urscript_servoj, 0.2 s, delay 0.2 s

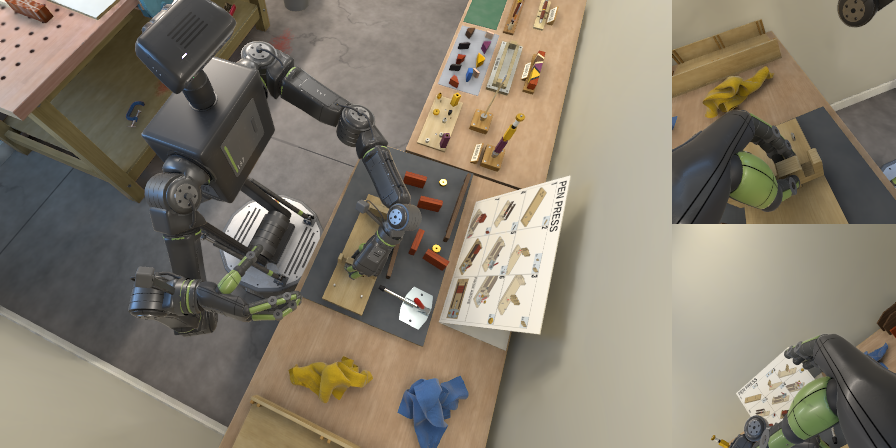R joints 26 42 45 133 -97 86 -94, 375 -320 423, 47 88 -9, 88 -47 5, 96, tips 15 -12 123, 21 106 124, 4 106 125, -13 107 122, -28 104 102. L joints 80 -7 -81 43 116 -76 -40, 466 -150 90, -39 1 -92, 2 100 0, 13, tips 15 -31 124, 23 -59 125, 6 -60 125, -10 -42 56, -22 -42 50. Torso joints 369. Base. Camera 552 -430 1030, -17 36 -92, 92 38 -2
servoj([0.4619, 0.7353, 0.7895, 2.3156, -1.6957, 1.5077, -1.6385]) # right
rq_move(0) # right
set_thumb([0.015, -0.012, 0.123]) # right
set_index([0.021, 0.106, 0.124]) # right
set_middle([0.004, 0.106, 0.125]) # right
set_ring([-0.013, 0.107, 0.122]) # right
set_little([-0.028, 0.104, 0.102]) # right
servoj([1.3896, -0.1199, -1.4116, 0.7440, 2.0286, -1.3242, -0.7019]) # left
rq_move(220) # left
set_thumb([0.015, -0.031, 0.124]) # left
set_index([0.023, -0.059, 0.125]) # left
set_middle([0.006, -0.060, 0.125]) # left
set_ring([-0.010, -0.042, 0.056]) # left
set_little([-0.022, -0.042, 0.050]) # left
set_torso([0.369])
set_base([0.000, 0.000, 0.0000])

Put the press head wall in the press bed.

servoj([1.3822, -0.0841, -1.4250, 0.8328, 1.9994, -1.2593, -0.6453]) # left
rq_move(255) # left
set_thumb([0.016, -0.046, 0.119]) # left
set_index([0.022, -0.051, 0.122]) # left
set_middle([0.006, -0.052, 0.122]) # left
set_little([-0.021, -0.041, 0.051]) # left
